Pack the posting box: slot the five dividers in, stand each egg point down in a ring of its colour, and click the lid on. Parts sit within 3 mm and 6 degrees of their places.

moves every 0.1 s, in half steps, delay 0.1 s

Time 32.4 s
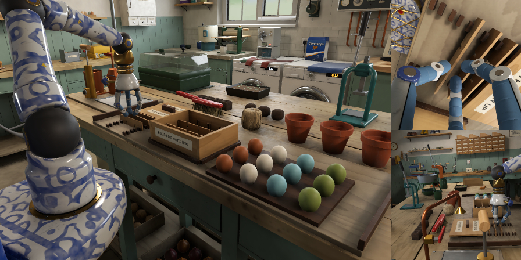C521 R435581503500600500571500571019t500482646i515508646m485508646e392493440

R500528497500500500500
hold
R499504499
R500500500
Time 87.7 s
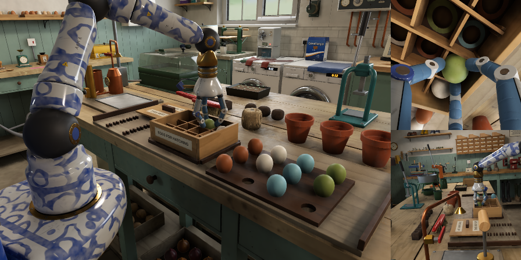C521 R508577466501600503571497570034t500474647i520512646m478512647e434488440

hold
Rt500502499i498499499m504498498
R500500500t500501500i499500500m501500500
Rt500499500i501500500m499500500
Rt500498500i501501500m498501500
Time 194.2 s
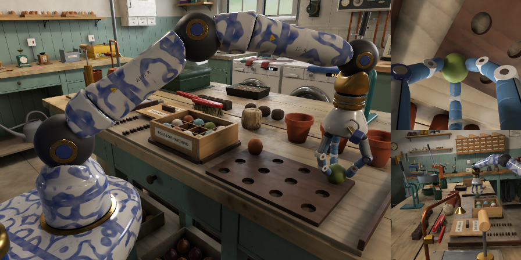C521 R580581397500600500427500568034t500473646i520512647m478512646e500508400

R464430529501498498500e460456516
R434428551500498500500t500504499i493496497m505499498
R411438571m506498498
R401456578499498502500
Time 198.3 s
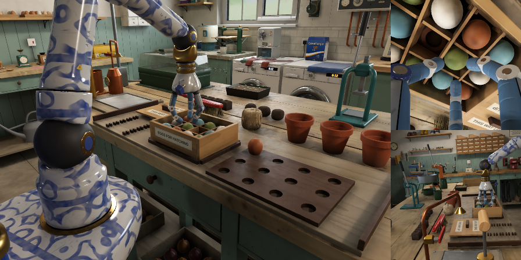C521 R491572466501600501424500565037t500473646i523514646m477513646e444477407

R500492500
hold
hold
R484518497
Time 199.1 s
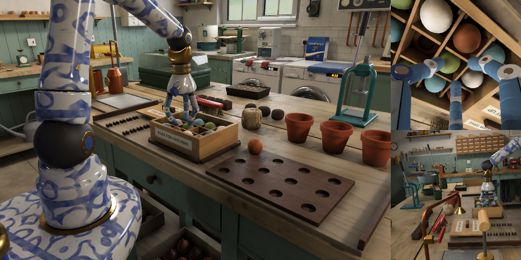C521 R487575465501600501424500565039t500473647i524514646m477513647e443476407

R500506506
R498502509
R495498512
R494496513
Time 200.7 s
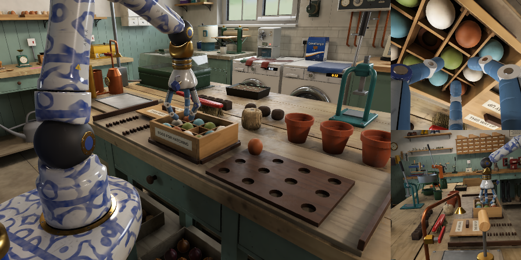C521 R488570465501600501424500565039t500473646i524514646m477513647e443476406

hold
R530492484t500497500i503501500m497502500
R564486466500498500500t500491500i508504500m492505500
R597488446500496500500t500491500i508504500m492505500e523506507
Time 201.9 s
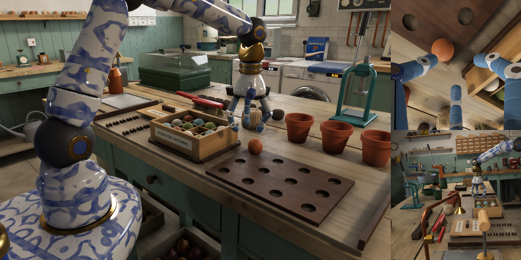C521 R538572437499600500421499561058t500463646i532518646m468519647e467485412

hold
R500500500
hold
R500502500t500502500i498499500m503498500
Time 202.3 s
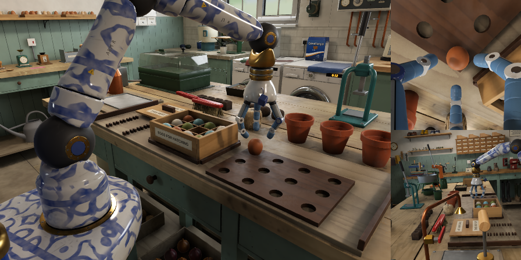C521 R541573436500600500421500561058t500463646i532518646m468519647e468486412

R496518502t500504500i496498500m504497500
R493532502t500504500m505497500
R494538500t500504500i496498500m505497500e503508515
R497534500t500504500i496498500m505497500e504510514
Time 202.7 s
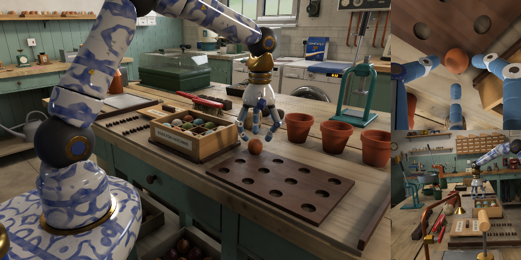C521 R540578436500600500421500561049t500467646i529516646m472516647e469487414

R499520502t500504500i496498500m505497500
R500506500t500504500i496498500m505497500
Rt500504500i496498500m505497500
Rt500504500i496498500m505497499
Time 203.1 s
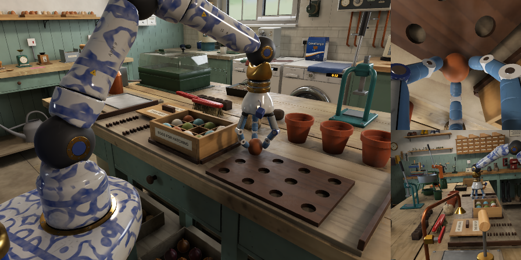C521 R540581436500600500421500561038t500472646i524514646m478513647e469487414

Rt500504500i496498500m500500499
Rt500499500i496498500
Rt500502499i498498499m505497498
Rt500504499i496497498m508495498
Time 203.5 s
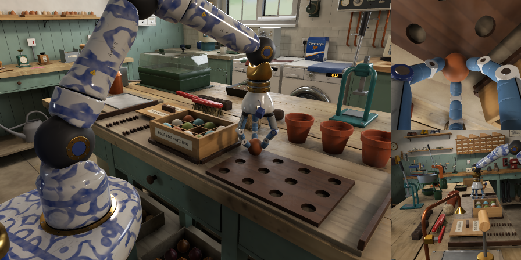C521 R540581436500600500421500561036t500473647i521513647m478513646e469487414

Rm507496498
hold
R500496500
R500478500
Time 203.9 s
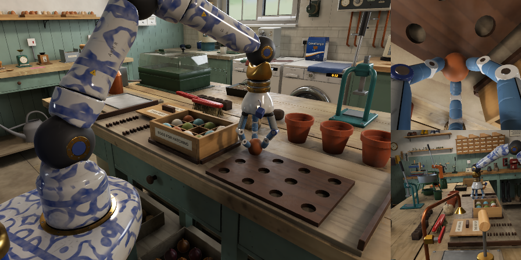C521 R540581436500600500421500561034t500474647i522512646m480511646e469487414

R496452502500498500500
R482422508
R465406520
R436418534499498502500t500505498i494497498
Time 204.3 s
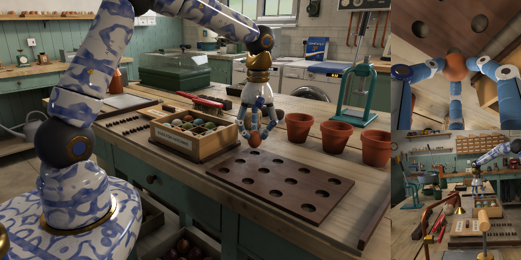C521 R538570437500600501420500560034t500474647i522512647m480512646e463483411

R411444547m507496498
R396472555500498500500i493497497
R390494556500498500500t500505498m507496497
R393514556
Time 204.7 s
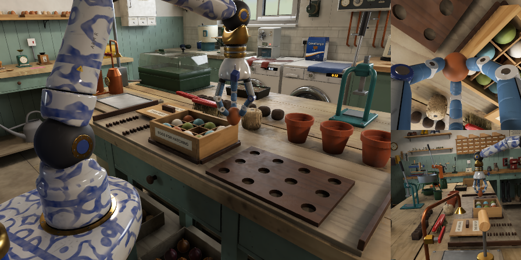C521 R519560447501600500419501559033t500474646i521512646m480512647e451477405

R402530552500496503500
R428542538
R459546520
R485530508
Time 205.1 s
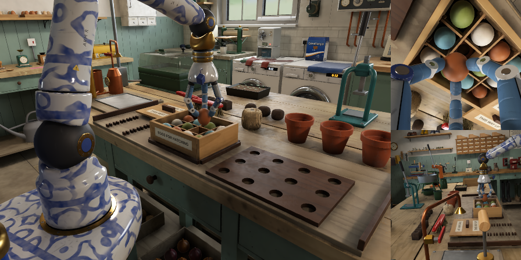C521 R501567456500600500418500558033t500474646i521512646m480511647e446476404

hold
Rt500504499i495497498m506497498
Rt500503499i496498499m505497499
R500502500
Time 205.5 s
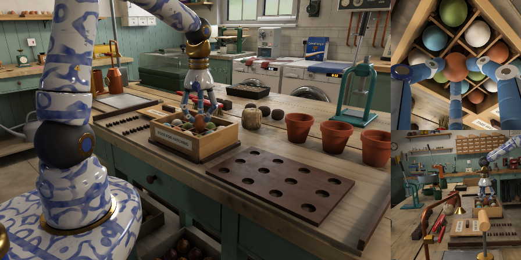C521 R500569456500600500418500558033t500474646i521512646m480512647e446476404

R496518505497500497500m505497498
R492536509494500495500
R495538509
R497528503
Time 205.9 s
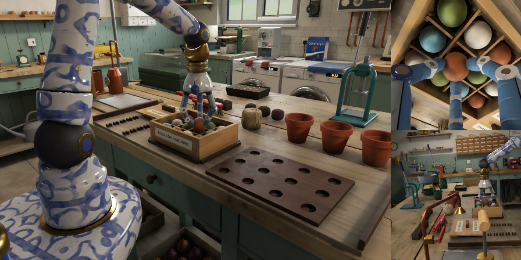C521 R499574457502600497418503557034t500474646i522513647m480511647e447477408

R500516500
hold
R500500500500500497500
R500500500
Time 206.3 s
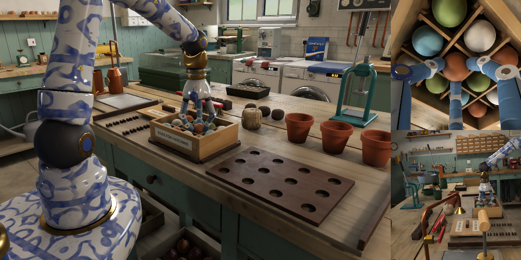C521 R499577458502600497418503558033t500474646i522512647m480511646e447478408

R500500500500500500500
hold
Ri494497498
Ri496498498m503499499
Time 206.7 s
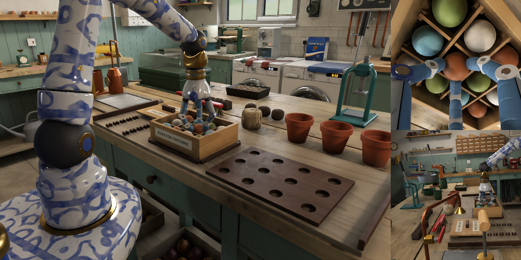C521 R499577458503600497418504557033t500475646i522512647m480511646e447478408

Rt500501500i499499500m501500500
Rt500499500i501500500m499500500
Rt500498500i501501500m499501500
Ri501501500m498501500
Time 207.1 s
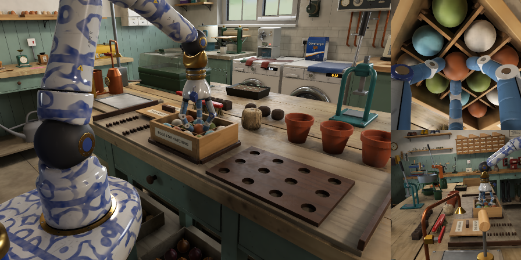C521 R499577458503600497418504557034t500474646i523512647m480511646e447478408

hold
Rt500501500
Ri502501500
R500498500
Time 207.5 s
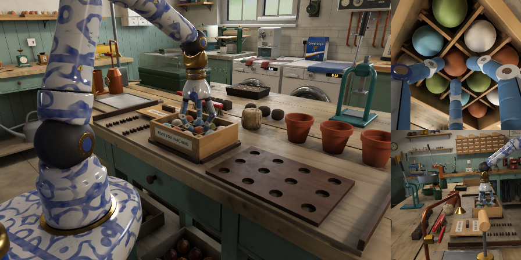C521 R499577458503600497418504557035t500474646i523513647m480511646e447478408

R500486500m498501500
R500472500
R500466500t500499500m497501500
R500470500i499500500m498501500
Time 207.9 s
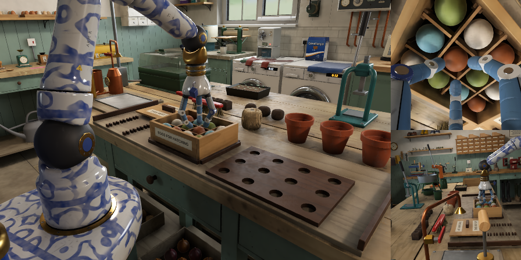C521 R499572458503600498418504558037t500474646i524514647m478512646e446477406

R500480500
R500492500
hold
hold
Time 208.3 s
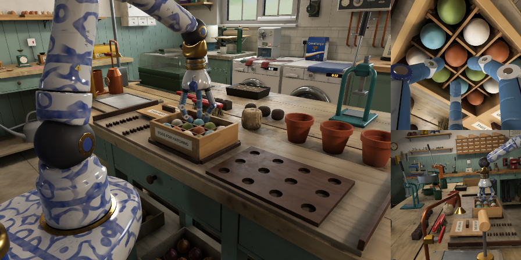C521 R499570458503600497418504558038t500473646i524514647m476513646e446476405

hold
hold
hold
R500480500
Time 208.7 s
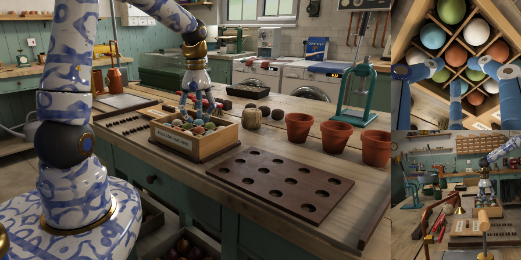C521 R499570458503600497418504557038t500473646i524514647m476513646e446476406

R500462500
R500468500
hold
hold
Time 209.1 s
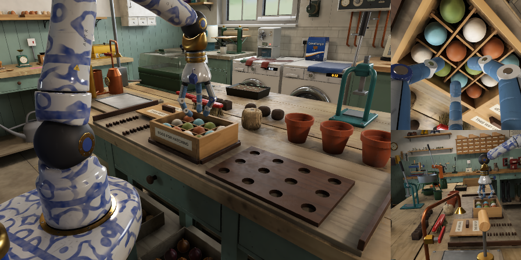C521 R499565458503600497418504557038t500473646i524514647m476513646e445476404

hold
B500501500
B503509500
B506522500
B509533501
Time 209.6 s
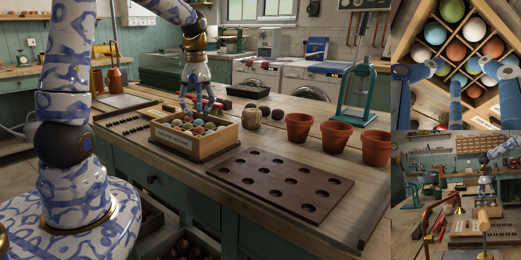C521 R498565459503600498418503558038t500473646i524514647m476513646e442476407

B509533501
B507522500
hold
hold
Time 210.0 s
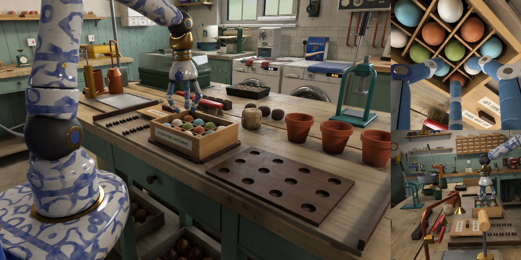C521 R489565468503600497418504557038t500473646i524514647m476513646e435476414

hold
hold
hold
hold
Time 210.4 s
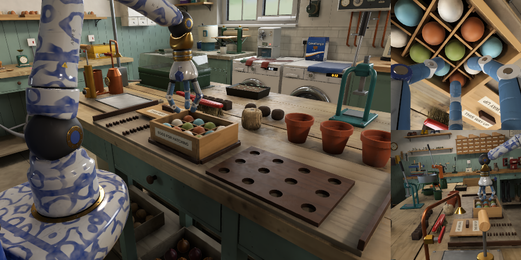C521 R489565467503600497418504557038t500473646i524514647m476513646e435476413

R493502523500514500500t500502500i498499500m502499500
R484506549501528498500t500503499i495497498m505498498
R477512572503548500500t500513495i483490492m516491493
R474514581504562501500t500502500i497498499m503499500
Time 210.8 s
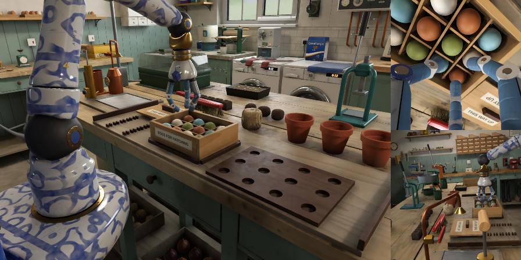C521 R487566474503600497427504568031t500476646i520512645m480512645e435478419

R475514584503568500500t500509497i489494495m511494495
R473514585503570500500t500494503i508505504m493504504
R472514584504570501500
R475514584506570500500m491505504
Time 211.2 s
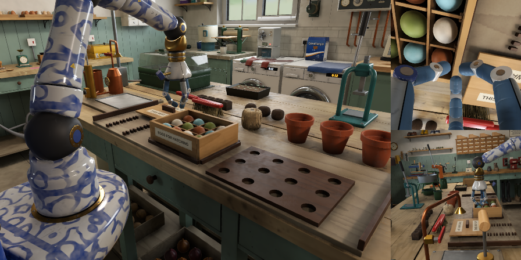C521 R481568491502600497468503595020t500480645i515509644m485509644e435484432

R475514584504570498500
R473514585503570500500
R473514585504570501500
R475514584504570501500
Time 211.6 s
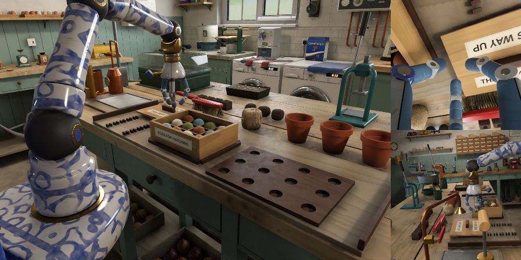C521 R476571509501600498518502598032t500476647i521512646m479512647e433493445

R475514584504570501500e490560560
R474514581504568501500
R478514571503554500500
R485510553502536501500
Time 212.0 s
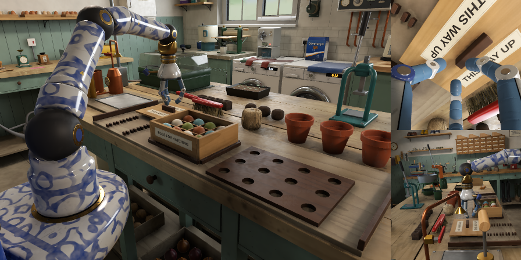C521 R470574526500600499562500579033t500476647i521512646m479512647e432506457

R492506530502518501500
hold
hold
hold
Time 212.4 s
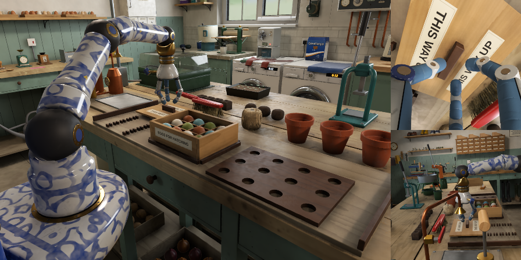C521 R468575532500600500571500571033t500476647i521512646m479512647e433510460

R500518494
R499534489
R499538492
R501532496
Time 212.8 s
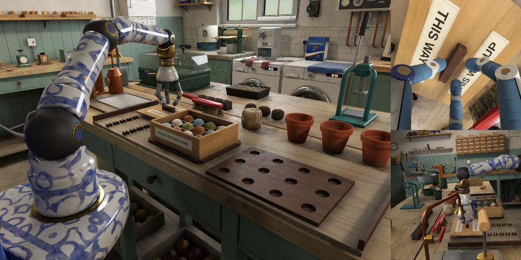C521 R468580531500600500571500571033t500476647i521512646m479512647e432509459

R501520498
R500506500
hold
hold
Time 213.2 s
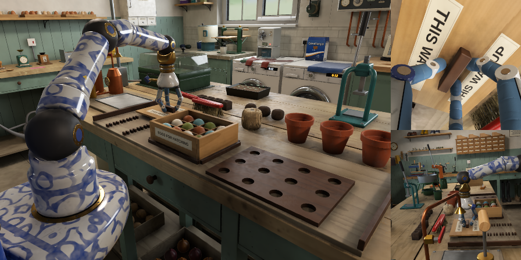C521 R468583531500600500571500571033t500476647i521512646m479512647e432510460

Rt500503500i498499500m502499500
Rt500505500i494496500m507496500
Rt500505500i492495500m504498500
Rt500505500i496498500m505497500
Rt500501500i500499500
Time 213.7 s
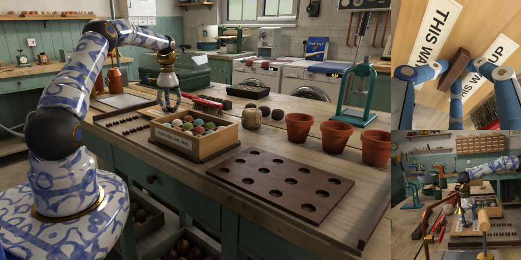C521 R468583531500600500571500571023t500480647i516509647m483510647e432510460

Rt500512494i487491492m515491492
Rt500524487i473483480m528483480
Rt500531479i466479470m533479470
Rt500531479i476480477m523480478
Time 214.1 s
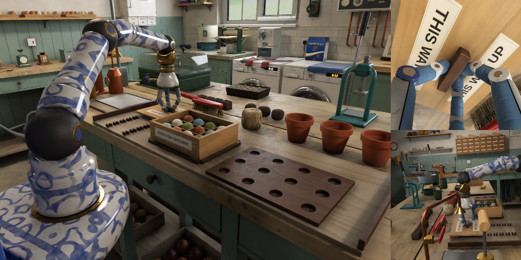C521 R468583531500600500571500571009t500482646i506508642m495508642e432510460

Rt500533478i477479478m522480479
Rt500532479i474480475m521479479
Rt500531480
Rm520478480
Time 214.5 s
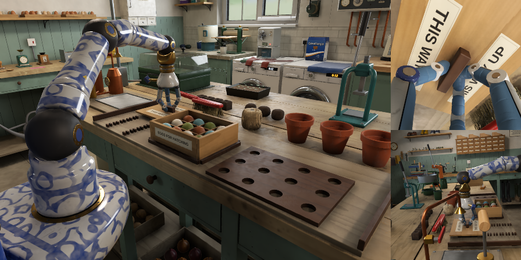C521 R468583531500600500571500571009t500482646i505508642m495508642e432510460

hold
Ri475479475m519477480
hold
hold
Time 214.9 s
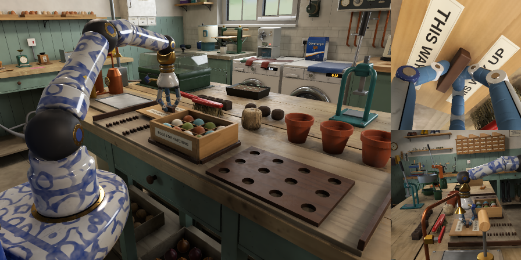C521 R468583531500600500571500571008t500482646i505508642m494508642e432510460

Ri476479474m519476480
hold
Rt501531480i476478474m518476481
hold
R500482497m517476482
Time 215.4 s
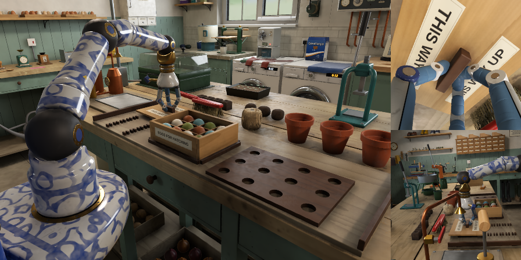C521 R468583531500600500571500571008t500482646i505508642m494507643e432510460

R501454496
R508426478i476477473m527481474
R519408450
R533414417500500500500
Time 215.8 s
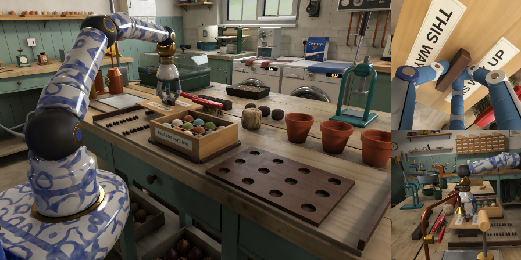C521 R470570526500600500571500571008t500482646i505508642m494507643e432503455

R542438391i475481475
R548466378
R548484372498500499500e492436424
R549498370t501531480
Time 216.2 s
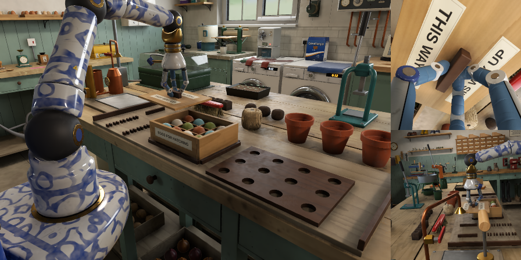C521 R480562502500600501571499571008t500482646i504508642m494508643e431487438

R549504370t501531480
R552508367t501531480
R550508369t501531480
R544510382t501531480
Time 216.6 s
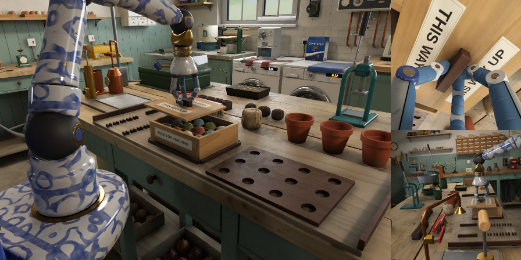C521 R490564475500600501571499571008t500482646i504508642m494508643e432479423

R536510407t501531480
R523510440t501531480
R511504472t501531480
Rt501531480
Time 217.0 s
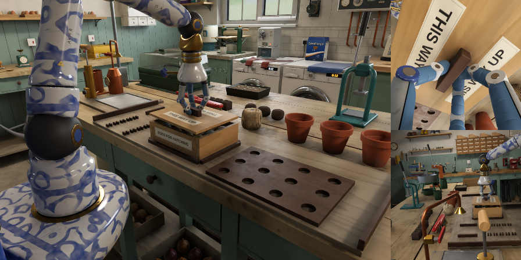C521 R496565462500600501571499571008t500482646i504508642m494508643e434476416

Rt501531480
Rt501531480
Rt501531480
Rt501531480
R500500500t501531480
Rt501531480
R500500500t501531480
Rt501531480
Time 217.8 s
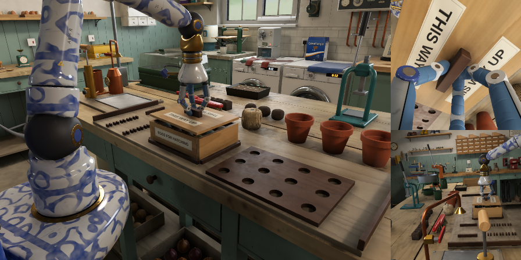C521 R496566462500600500571499571008t500482646i504508642m494508643e434477417

Rt501531480
Rt501531480
Rt501531480e487504515
Rt501531480e474510530
Rt501531480e467514541
Rt501531480e465518546
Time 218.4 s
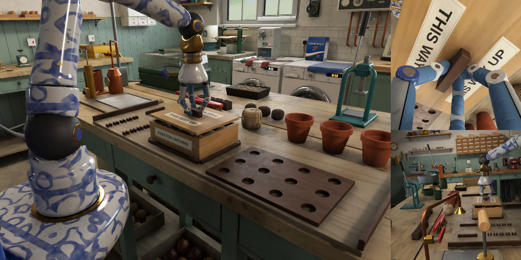C521 R496566462500600501571499571008t500482646i504508642m494508643e430478422

R501498498498500499500t501531480e464522554
Rt501531480e463528558
Rt501531480e463536564
Rt501531480e466544566
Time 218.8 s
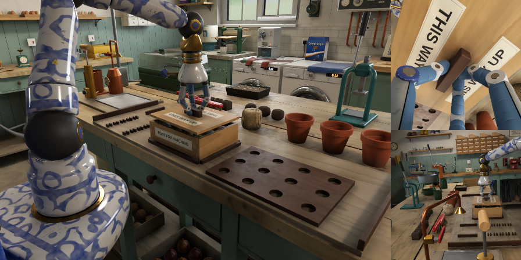C521 R496566462500600500571499571008t500482646i504508642m494508643e422484434

Rt501531480e475536550
Rt501531480
Rt501531480
Rt501531480
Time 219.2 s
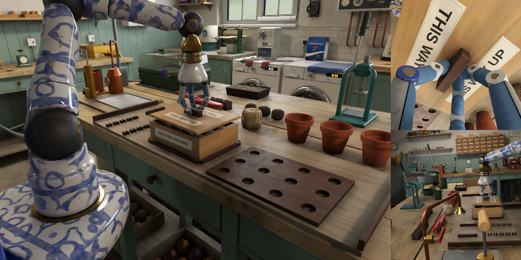C521 R496566462501600501571499571008t500482646i504508642m494508643e419489440

Rt501531480
Rt501531480
R500500500496496502500t501531480
R499504502492492503500t501531480
R500506503492492501500t501531480
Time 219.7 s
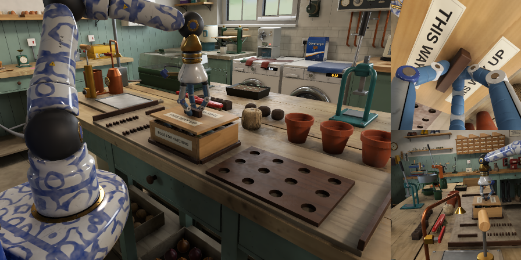C521 R496566462500600499569501572008t500482646i504508642m494508643e420489441

R502508501t501531480
R500506500t501531480
R500504500499500502500t501531480
R499502504t501531480
